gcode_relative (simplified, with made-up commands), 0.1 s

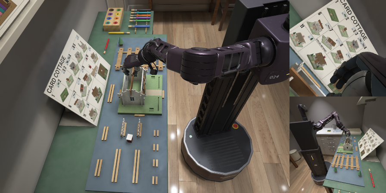R -91 -581 206, -25 -8 -96, -24 -96 14, 15, tips 12 25 105, 20 53 105, 5 52 105, -9 34 55, -18 33 50. Base. Camera 558 -627 877, -60 9 -80, 21 98 -5

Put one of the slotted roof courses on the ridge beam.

G91 G1 X1.5 Y0.6 Z0.4 A0.0 B0.0 C0.0 S14.3
M100 (base) -2.7 -2.3 -0.5
